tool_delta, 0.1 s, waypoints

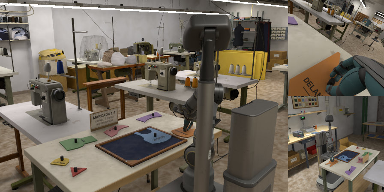R 235 567 1433, -27 94 21, 60 0 80, 17, tips 13 26 104, 20 55 105, 5 55 105. Base. Camera 1428, 0 25 97, 100 1 0

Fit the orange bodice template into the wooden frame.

R500500500500500500503t500497500i500500500m500500500 B500499500
